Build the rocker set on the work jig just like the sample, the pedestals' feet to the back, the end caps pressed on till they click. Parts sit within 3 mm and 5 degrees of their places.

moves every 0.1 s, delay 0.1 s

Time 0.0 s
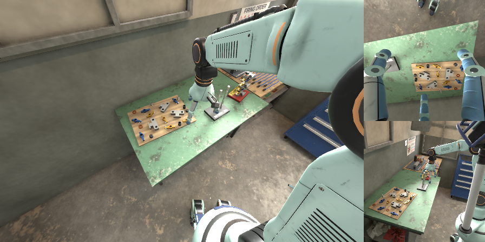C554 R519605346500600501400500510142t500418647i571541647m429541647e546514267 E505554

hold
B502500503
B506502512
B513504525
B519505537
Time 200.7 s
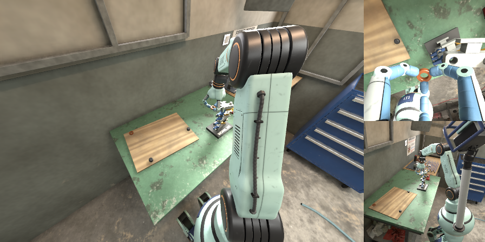C547 R547621396500600500595500469024t500479632i517510632m482510632e538524317 E463547

R500506500
R500511500
R500508500
R500503500
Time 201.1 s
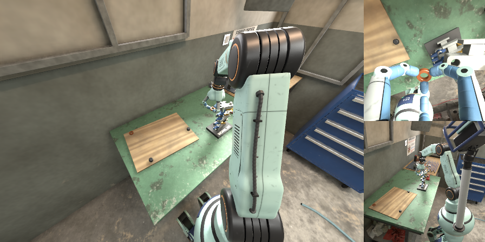C547 R547625396500600500595500469024t500479632i517510632m482510632e538524317 E463547

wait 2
Rt500501500i496499498m504498498
Ri499499499m502499499
Rt500499500i501501500m499501500
Rt500497500i503502500m497502500
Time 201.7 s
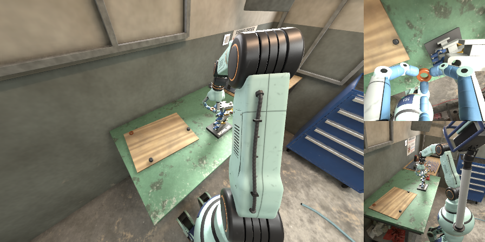C547 R547625396500600501595500469025t500479633i518510633m482510633e538525318 E463547

Rt500495500i504503500m496503500
Rt500493500i506504500m494504500
Rt500495500m496503500
Rt500498500i503502500
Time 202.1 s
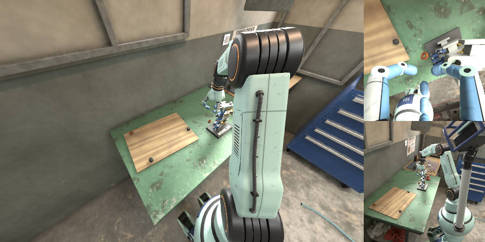C547 R547625396500600501595500469034t500474633i521512633m478513633e538525318 E463547

Rm499500500
hold
hold
hold
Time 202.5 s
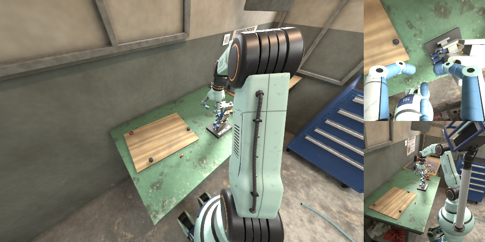C547 R547625396500600501595500469040t500472633i524514633m476514633e538525318 E463547

hold
R500487500
R497476500500498500500
R479483499499486500500
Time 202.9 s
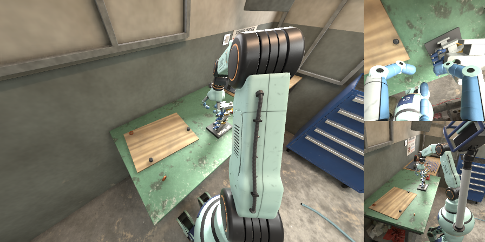C547 R547621396500600501595500469040t500472633i524514633m476514633e538523316 E463547

R460498498499472499500
R449511498499464499500
R444518498499461499500
R444520498499461499500
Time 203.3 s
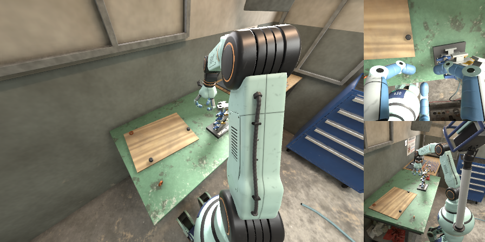C547 R533620396502600500600498505040t500472633i524514633m476514633e533524316 E463547

R444520498500461499500
R444521498500460500500
R444521498499460500500
R444521498499461500500
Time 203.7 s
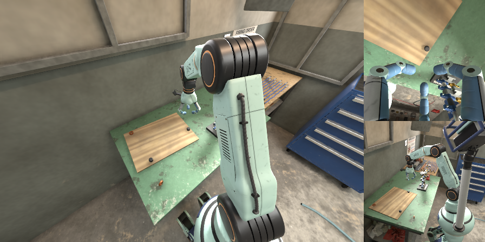C547 R508629395504600501579496561040t500472633i524514633m476514633e524528319 E463547

R443520498500460500500
R444520498501461500500
R445520498501461499500
R445521497501460499500
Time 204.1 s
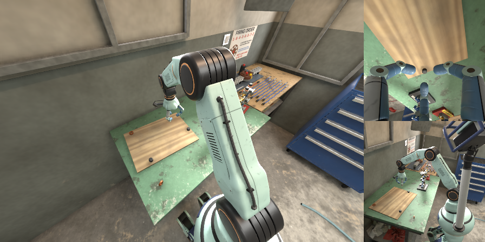C547 R480639394505600503523496597040t500472633i524514633m476514633e510537324 E463547

R444521497501460500500
R444521498501461501500
R444520498501461500500
R445520498501461500500
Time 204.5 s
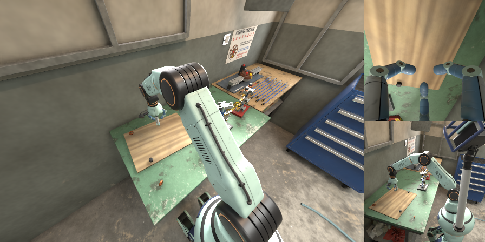C547 R458648393504600507470495595040t500472633i524514633m476514633e500545326 E463547

R445521498501461501500
R444521499501460501500
R445521499501461501500
R446520499501462501500
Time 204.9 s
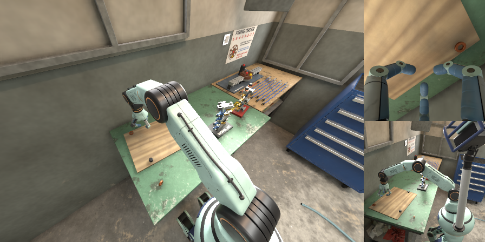C547 R433657392500600509421495561040t500472633i524514633m476514633e487560328 E463547

R449519499501464502500
R460515499501472502500
R473510500501481501500
R486505501501490501500
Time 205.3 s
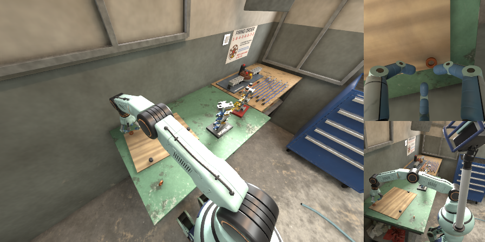C547 R412664391495600508401494514040t500472633i524514633m476514633e477581328 E463547

hold
hold
hold
R501510498
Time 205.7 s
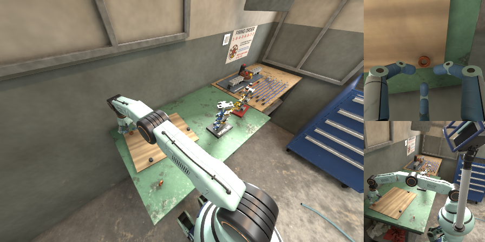C547 R408666391493599509400493505040t500472633i524514633m476514633e476587328 E463547

R502520496499500500500
R502523496
R502520498
R500511499500500501500
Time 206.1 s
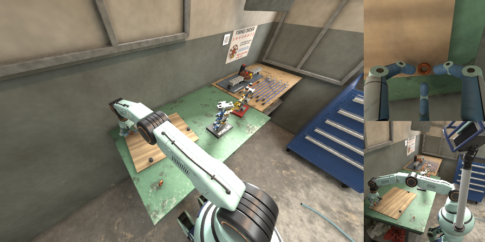C547 R409673390493599508400493505040t500472633i524514633m476514633e475588329 E463547

R500504500
hold
hold
Rt500504501i496497500m505498500
hold
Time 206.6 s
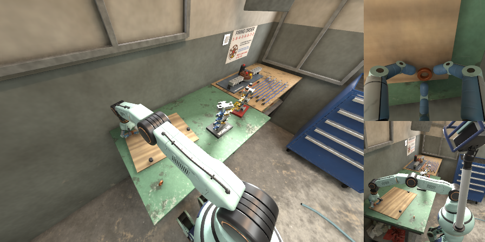C546 R409675390493599508400492505040t500473632i524514633m476514633e475589329 E463547

Ri496497500
Rt500503500i495498500m504497500
Ri495498500m504497500
Rt500503500i495498500m504497500
